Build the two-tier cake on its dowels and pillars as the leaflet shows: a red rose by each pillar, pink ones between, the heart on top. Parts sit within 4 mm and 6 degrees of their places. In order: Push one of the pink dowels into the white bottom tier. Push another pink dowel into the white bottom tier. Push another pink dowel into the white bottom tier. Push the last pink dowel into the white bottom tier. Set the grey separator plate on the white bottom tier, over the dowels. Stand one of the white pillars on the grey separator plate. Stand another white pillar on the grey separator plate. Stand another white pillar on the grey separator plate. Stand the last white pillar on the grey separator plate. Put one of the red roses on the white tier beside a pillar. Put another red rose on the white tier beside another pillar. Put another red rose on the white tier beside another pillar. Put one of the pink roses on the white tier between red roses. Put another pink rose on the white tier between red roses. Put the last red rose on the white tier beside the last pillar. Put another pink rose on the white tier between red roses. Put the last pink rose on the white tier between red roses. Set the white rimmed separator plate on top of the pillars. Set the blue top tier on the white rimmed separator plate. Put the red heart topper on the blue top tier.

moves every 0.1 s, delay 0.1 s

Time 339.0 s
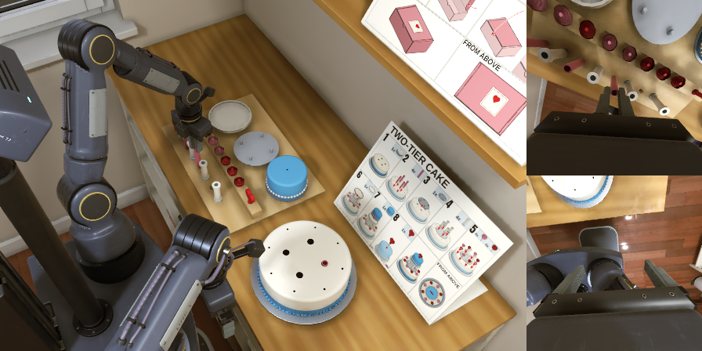C550 R474724359500600500548500412110e442669288 L446777506501600501577500436014e405661471

L507457493500502500500
L513453486500504500500
L521460476501507499500
L529471468501509499500
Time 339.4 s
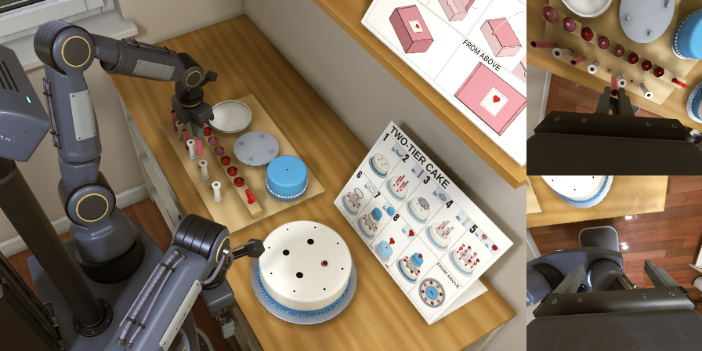C550 R474724359500600500548500412110e442669288 L451759501501600501574500432014e397656464

L535483462501511499500
L538492460501512499500
L539499459501512498500
L539501459501512498500
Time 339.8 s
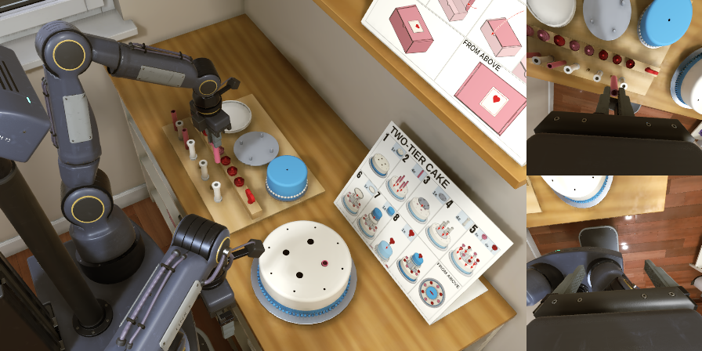C550 R474724359500600500548500412110e442669288 L467755485503600503561501421014e401656462

L538501460500512498500
L538501460500512498500
L538501459501512498500
L538501460501513498500
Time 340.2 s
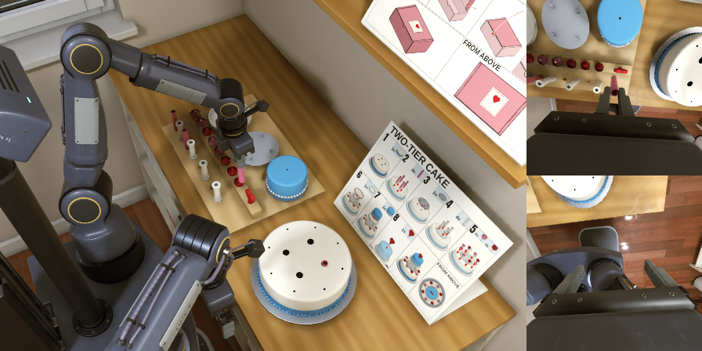C550 R474724359500600500548500412110e442669288 L484755468506600504547500411014e413657461

L538500459500512497500
L538500459500512497500
L537500460501512497500
L538501459501512498500
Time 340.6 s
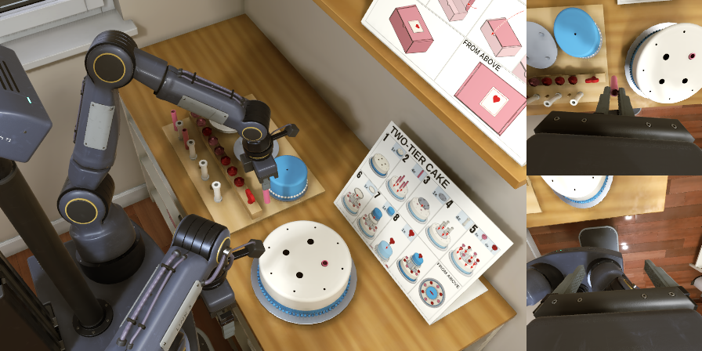C550 R474724359500600500548500412110e442669288 L500756451509600503530500405014e426660457

L538501459500512498500
L537502460500512497500
L534504464500511497500
L528506469500509498500
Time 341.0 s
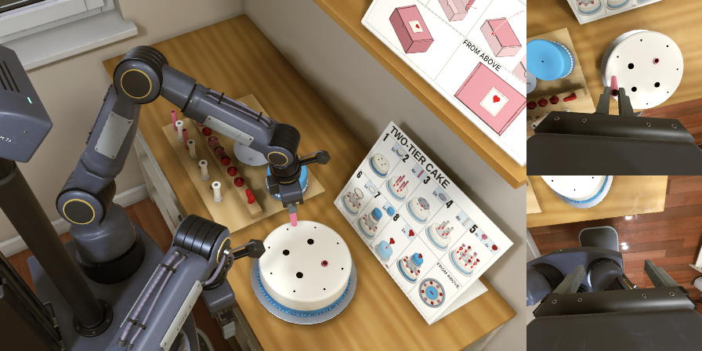C550 R474724359500600500548500412110e442669288 L517757435512599502514500401014e440665451

L519508479500506498500
L510508488500504498500
L503504496
hold
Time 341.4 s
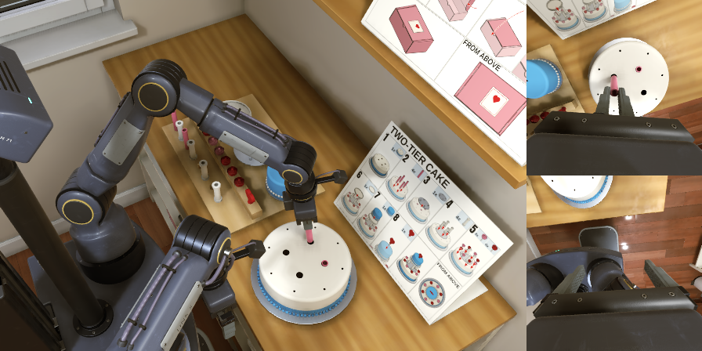C550 R474724359500600500548500412110e442669288 L522760429514599501507500400014e446669448

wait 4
L498499501
hold
L498499501
hold
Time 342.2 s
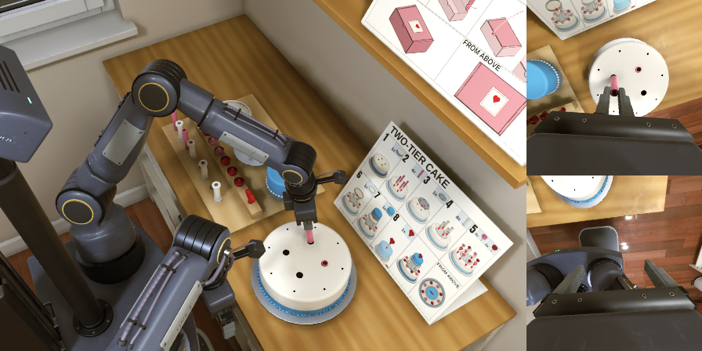C550 R474724359500600500548500412110e442669288 L522760429514599501507500400014e446669448

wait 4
L499502501
L499504501499500499500
L499505501e502503506
L499505501
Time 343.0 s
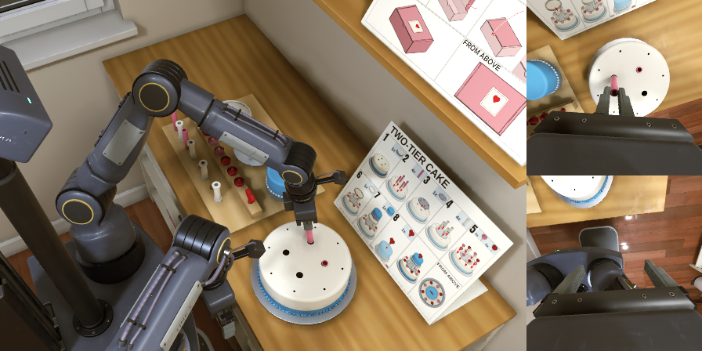C550 R474724359500600500548500412110e442669288 L522762429515599500507499400014e446669450

L500506501500500503500
L501505500500500505500
L503505500499500506500
L502504500499500505500
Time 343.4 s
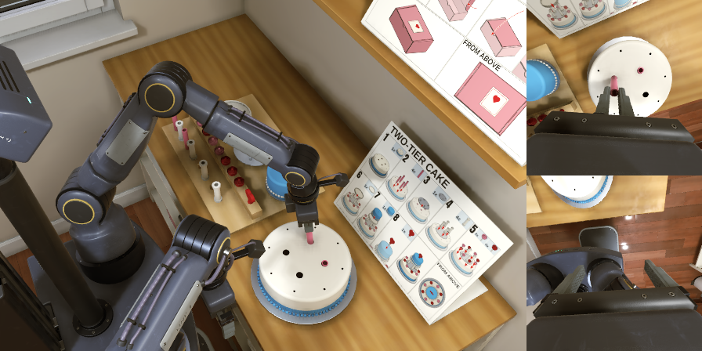C550 R474724359500600500548500412110e442669288 L523764429511599500507499400014e449671450

L501502501500500503500
L499500500
hold
hold
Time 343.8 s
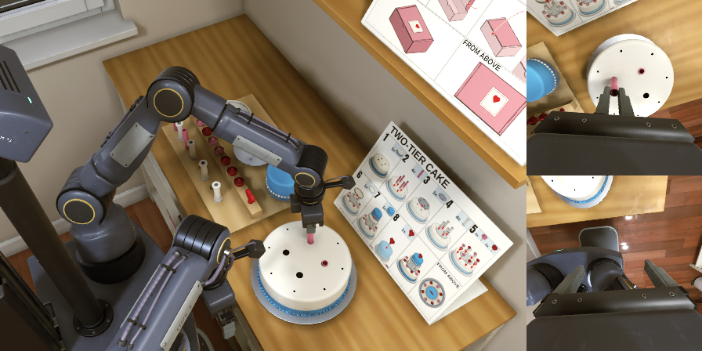C550 R474724359500600500548500412110e442669288 L524765429506600500507499400014e451674449

hold
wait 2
L500505501500500502500
L502512501499500504500
L502517501499500504500
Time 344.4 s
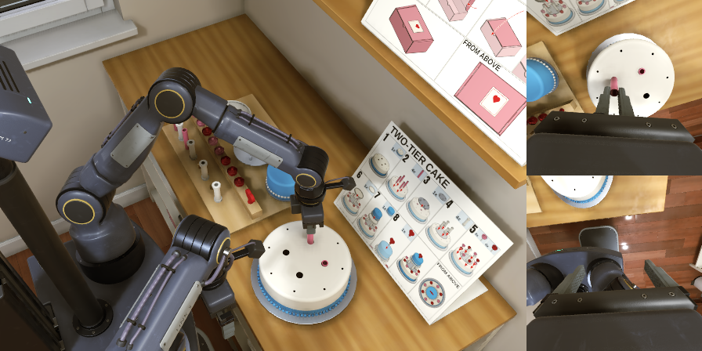C550 R474724359500600500548500412110e442669288 L525768429503600499507499400014e454676449

L501518500500500502500
L499522500
L498527500
L499523501
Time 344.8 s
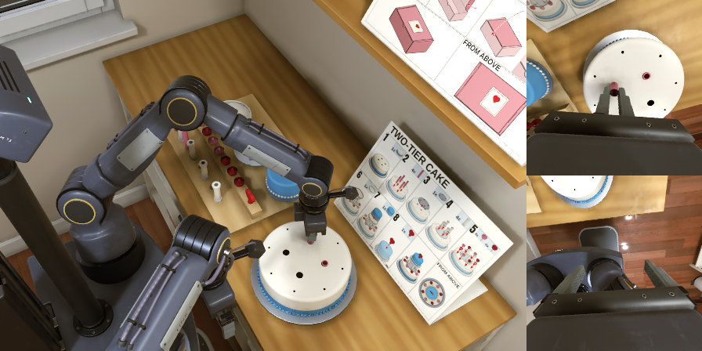C550 R474724359500600500548500412110e442669288 L525777429501600499507499400014e458680449

L499515500500500500512
L499506500
hold
hold
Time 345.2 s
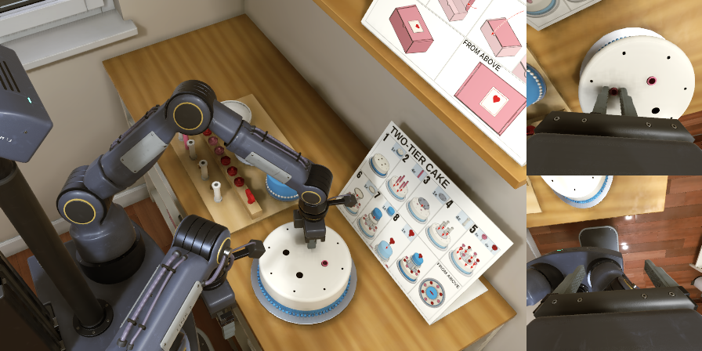C550 R474724359500600500548500412110e442669288 L525781429501600499507499400026e459682449

L499499502
L498493502
L496484503500499500504
L490473509500497500500
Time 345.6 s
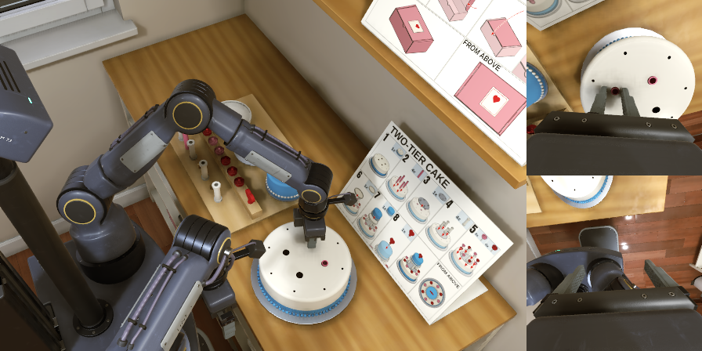C550 R474724359500600500548500412110e442669288 L525780430501600499507499400030e459682449

L482466518500495500500
L473472529500493500500
L466482537500490500500
L462491540500489500500
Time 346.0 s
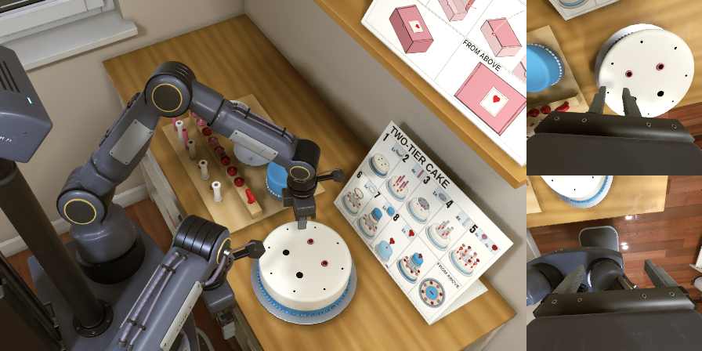C550 R474724359500600500548500412110e442669288 L517768439501600500516499401030e450673453

L461496541500489500500
L461500542500488501500
L461500542500488501500
L461500541500489500500
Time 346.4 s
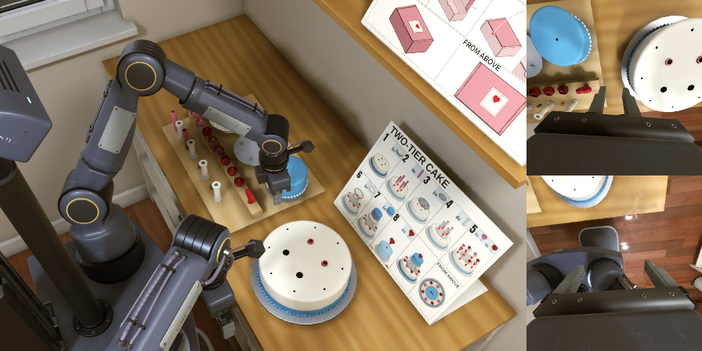C550 R474724359500600500548500412110e442669288 L499767458501600500534499406030e432665462

L461500541500489500500
L461501541500488501500
L461501541500488501500
L462500541500489500500
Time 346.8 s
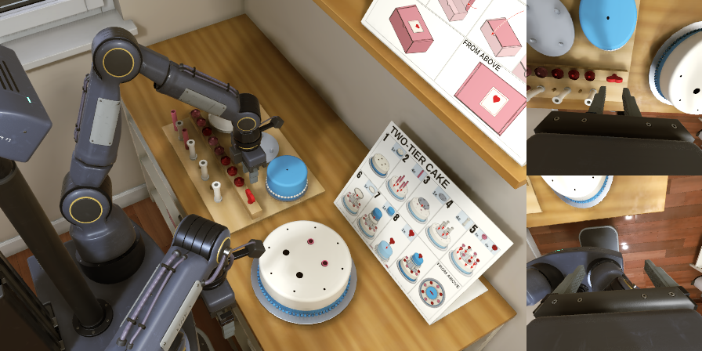C550 R474724359500600500548500412110e442669288 L483767475501600499549499413030e420661466

L461500542500489500500
L461500541500489501500
L462500540501489501500
L462501540501488500500
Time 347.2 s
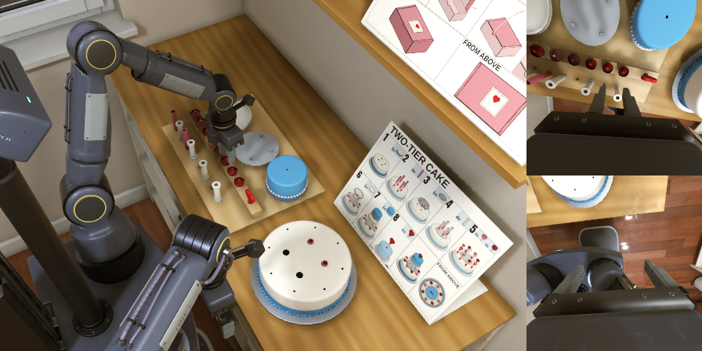C550 R474724359500600500548500412110e442669288 L466768492501600500563499422030e409660469

L461501541500488500500
L462500541500489501500
L462500541500489501500
L462502540501489500500
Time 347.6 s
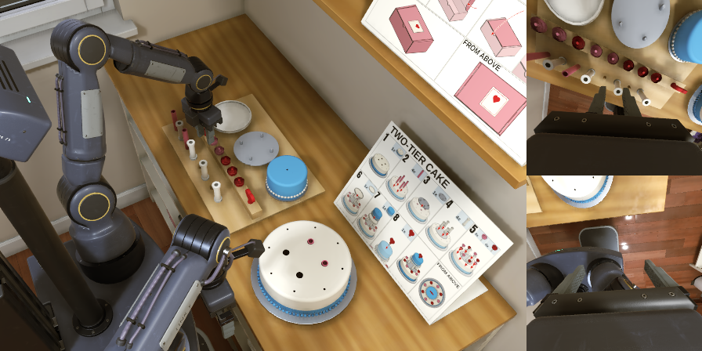C550 R474724359500600500548500412110e442669288 L450768509500600499575499434030e403660471

L463505539501489500500
L467510535500490500500
L473515528500492500500
L483515517501495501500
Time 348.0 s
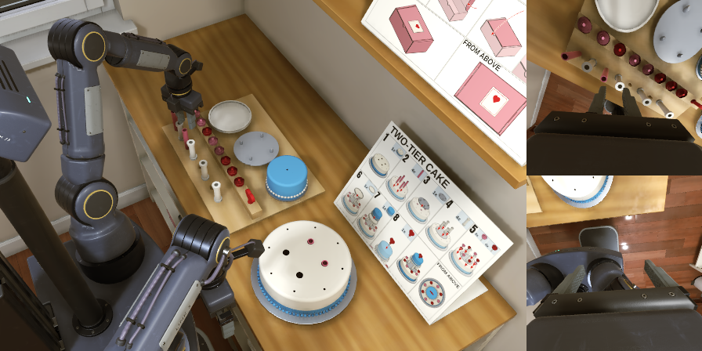C550 R474724359500600500548500412110e442669288 L437772524501600499584499445030e402663475

L492513508
L498507502500499500500
hold
hold
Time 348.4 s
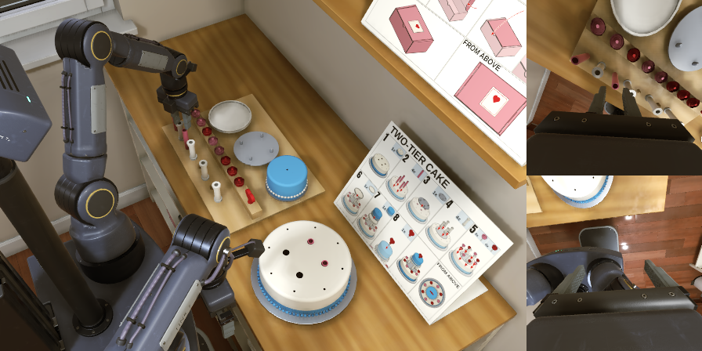C550 R474724359500600500548500412110e442669288 L435776526500600499585500447030e403664478

hold
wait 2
L500499498
L501499498
hold
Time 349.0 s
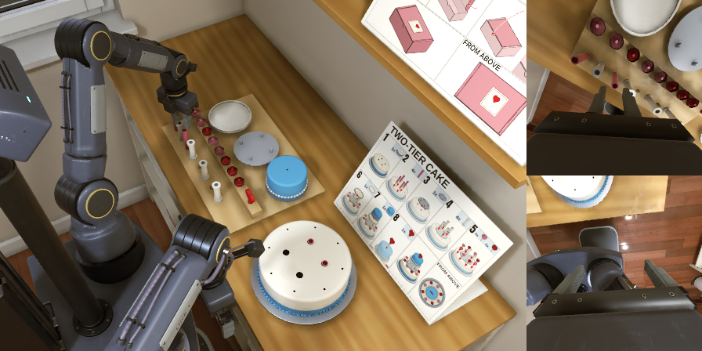C550 R474724359500600500548500412110e442669288 L435776526500600499585500447030e403664477

hold
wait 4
L499503500
L500508500501500500500
L500512500
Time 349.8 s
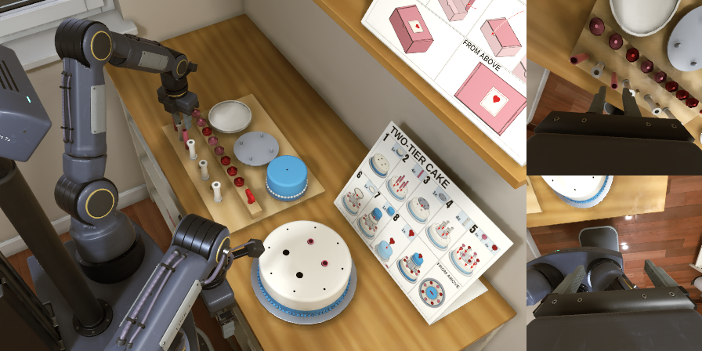C550 R474724359500600500548500412110e442669288 L435777526500600500585500447030e404665478

L500513499
L499511499
L499508499
L499504499
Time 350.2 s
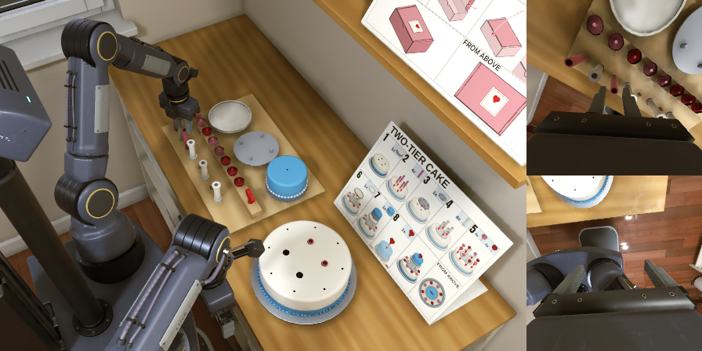C550 R474724359500600500548500412110e442669288 L435781526500600500585500447030e405666480

L500501499
hold
L500499500500501500470
hold
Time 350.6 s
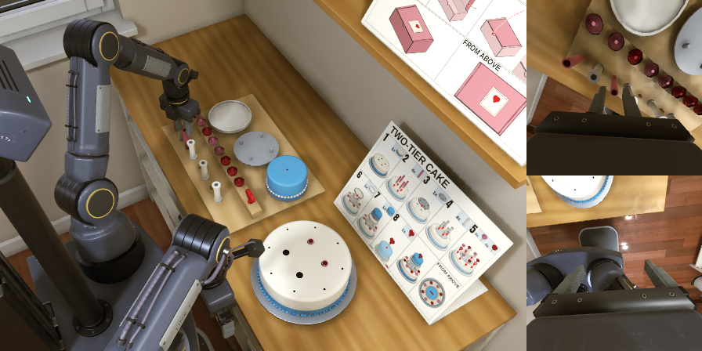C550 R474724359500600500548500412110e442669288 L435783526500600500585500447030e406667480

L499499499500500500500
hold
hold
hold
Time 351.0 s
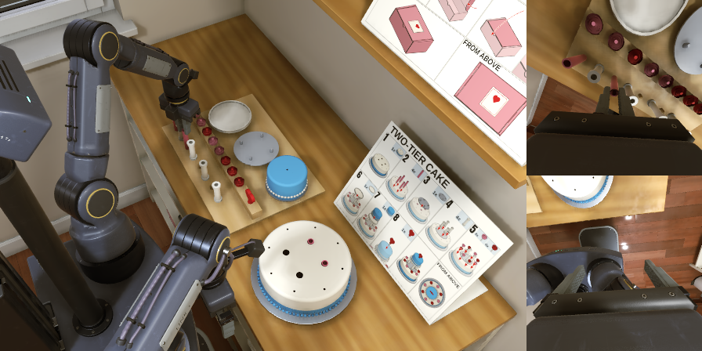C550 R474724359500600500548500412110e442669288 L435783526500600500585500447014e406667480

L500498500
L500492500
L500485499
L499475498
L500465497
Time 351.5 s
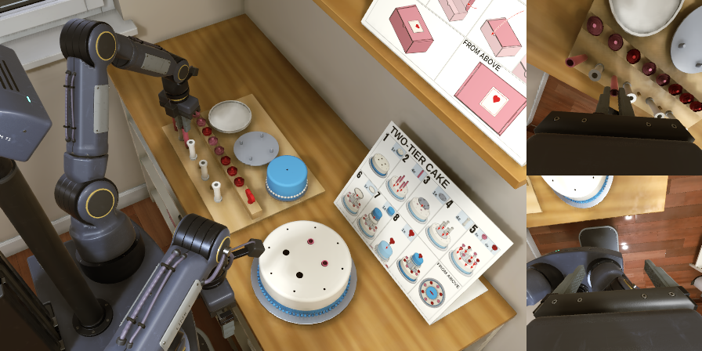C550 R474724359500600500548500412110e442669288 L435777526500600500585500447014e404664478

L504457491500502500500
L510453483500505500500
L517459472501507500500
L523470463501509499500
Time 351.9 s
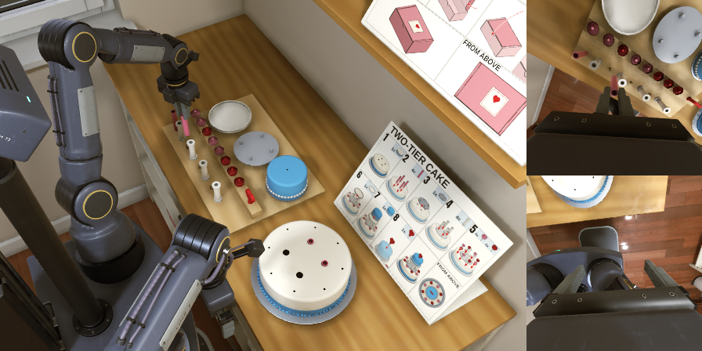C550 R474724359500600500548500412110e442669288 L439759519500600501581500442014e396658468

L527484457501511499500
L529493454500512499500
L529498453500512499500
L530500452501512499500
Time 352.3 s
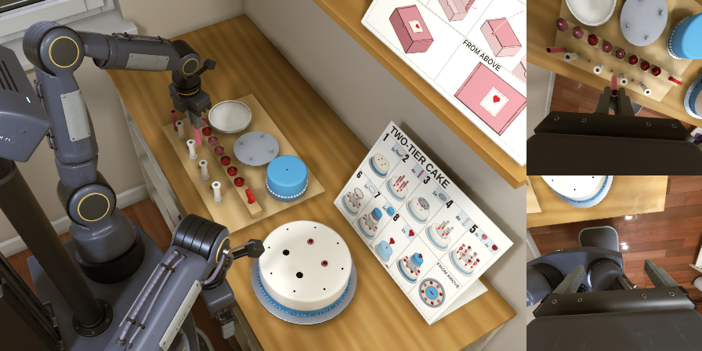C550 R474724359500600500548500412110e442669288 L452755501502600502571500429014e393656463

L530501453501512499500
L530501453500512498500
L529501453500512498500
L529500453500512498500
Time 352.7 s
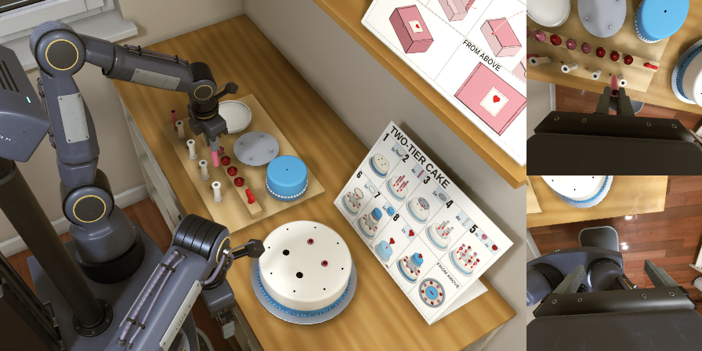C550 R474724359500600500548500412110e442669288 L464755481504600503557500418014e397656462

L530500451501512499500
L531500451501512499500
L531501451500512498500
L530501452500512498500
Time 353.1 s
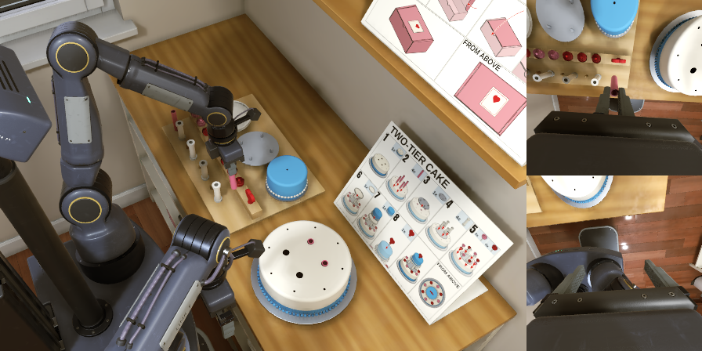C550 R474724359500600500548500412110e442669288 L478755461506600504542501409014e407656461

L529500453500512498500
L529500453500512498500
L530500452500512498500
L530500452500512498500
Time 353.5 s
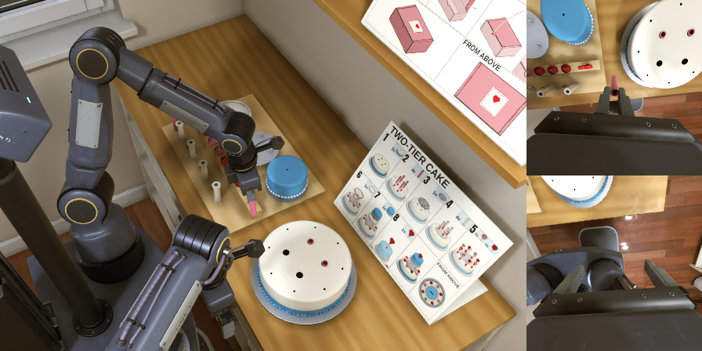C550 R474724359500600500548500412110e442669288 L491756441509600503526501403014e420658457

L529500453500512498500
L528501453500512498500e532510487
L529501453500512498500
L529502454499512498500
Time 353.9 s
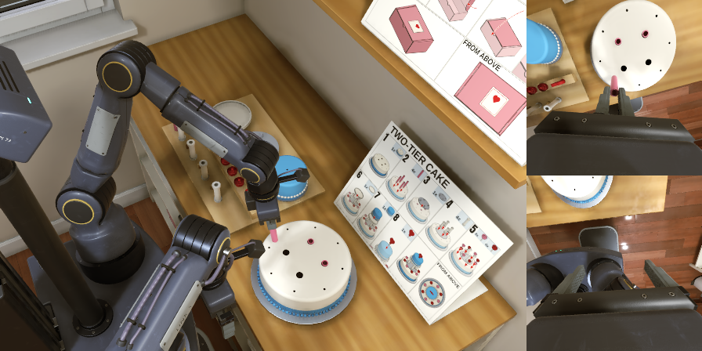C550 R474724359500600500548500412110e442669288 L504756422512599502509501400014e434662451

L526504458499511498500
L522506464500509498500
L514507475500506498500
L508508486500504499500
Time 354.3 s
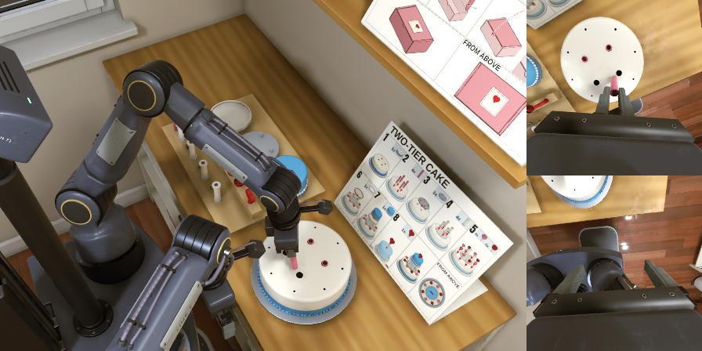C550 R474724359500600500548500412110e442669288 L514759407513599500495500400014e445667444

L502505496
hold
hold
hold
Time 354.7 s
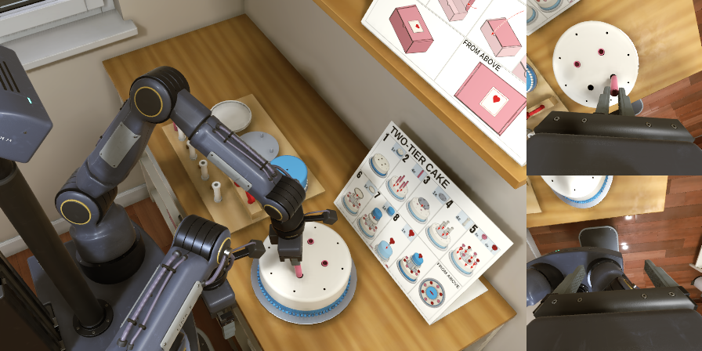C550 R474724359500600500548500412110e442669288 L515760405514599499494500400014e446668443

L499499500
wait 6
L498499501
L497499502
hold
hold
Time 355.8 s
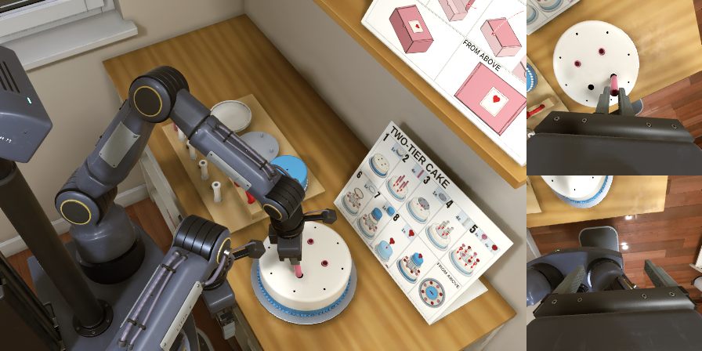C550 R474724359500600500548500412110e442669288 L514760406514599499494500400014e446668443

hold
L500501501499500499500
L500503503
L499504503
L499505501
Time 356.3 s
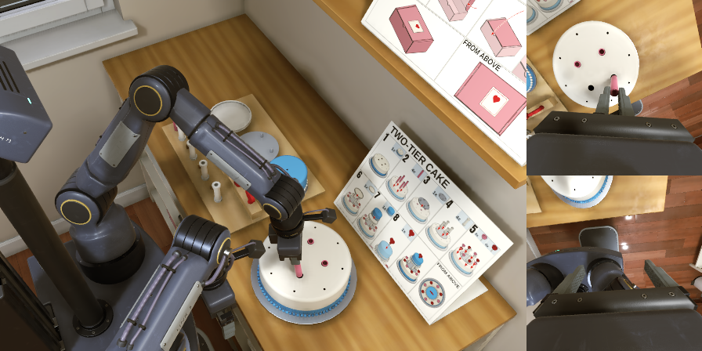C550 R474724359500600500548500412110e442669288 L515761406514599499494499400014e446668444

L500505500500500502500
L502505500501500504500
L503505500501500506500
L502505500500500506500
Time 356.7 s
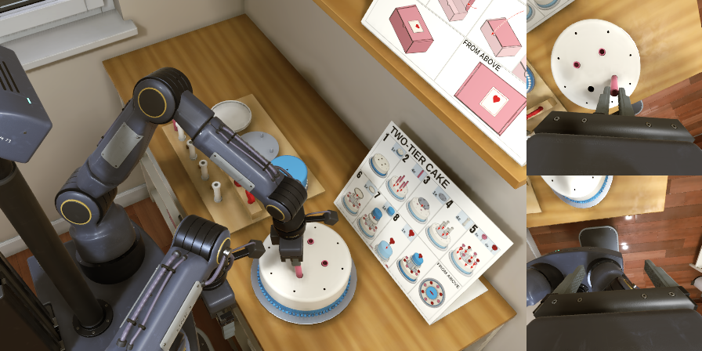C550 R474724359500600500548500412110e442669288 L515764406510599499494500400014e450671443

hold
hold
hold
hold
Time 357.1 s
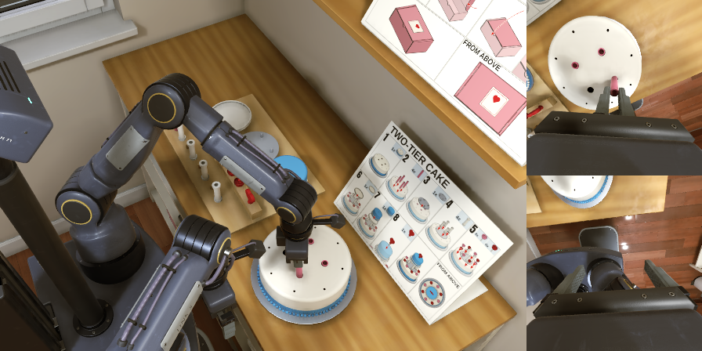C550 R474724359500600500548500412110e442669288 L516765406506600499494499400014e451672443

hold
hold
L500506500501500502500
L501512500501500504500
L501516500501500504500
